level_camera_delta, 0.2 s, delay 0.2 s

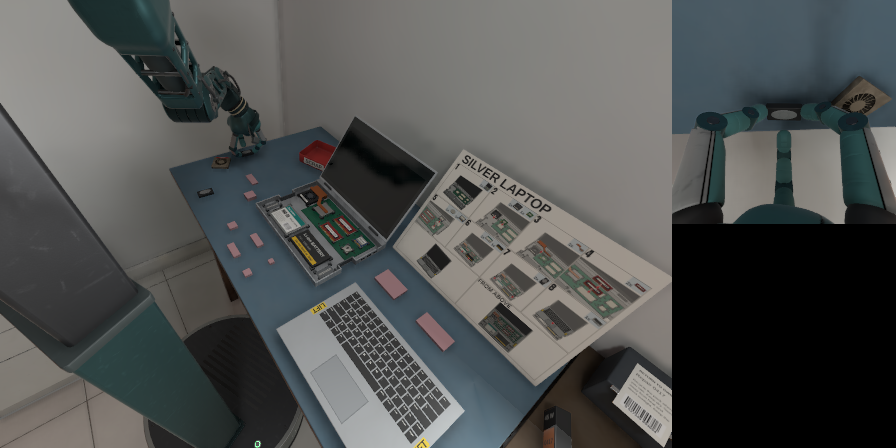R -261 590 896, -14 97 21, -99 -13 -5, 37, tips 0 -31 152, 27 16 152, -15 9 148. Base. Camera 1419, 6 72 69, 100 -8 0

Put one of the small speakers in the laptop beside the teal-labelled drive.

R520475461502500498485t500510497i487493495m500500500 B500500500
